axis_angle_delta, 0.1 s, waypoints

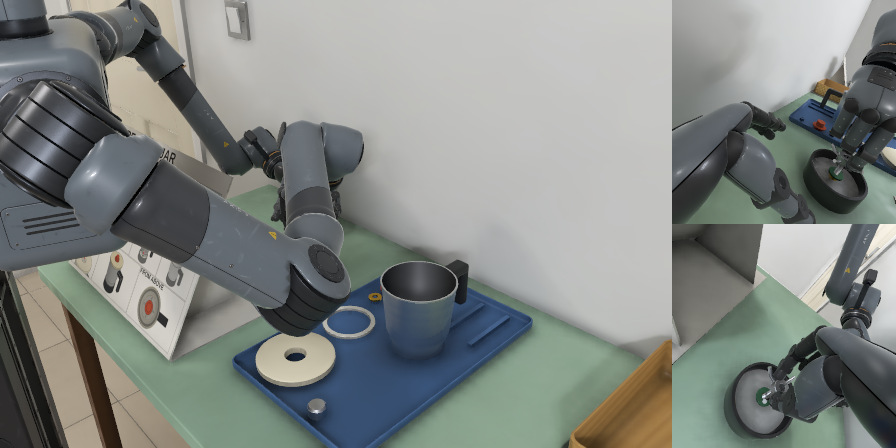R 414 143 76, 0 -1 -100, -30 95 -1, 5, tips 16 32 123, 25 61 125, 6 45 63, -14 42 56. L 455 246 67, -27 -79 -55, -92 38 -9, 96, tips 17 13 122, 29 -106 123, 6 -107 125, -13 -40 67. Base. Camera 140 -845 618, 29 84 -45, 94 -35 -4

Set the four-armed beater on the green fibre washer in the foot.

right position: -0.2 -0.4 -0.3; gripper: 0.0; thumb: 0.2 0.9 -0.2; index: -0.1 -0.8 -0.3; middle: 0.0 0.0 0.1; ring: 0.0 0.0 0.0
left position: 0.0 0.0 0.1; rotation: -0.70 -0.53 0.48 0.5; thumb: 0.0 0.0 0.0; index: 0.0 0.0 0.0; middle: 0.0 0.0 0.0; ring: 0.0 0.0 0.0
base: 0.0 0.0 0.0
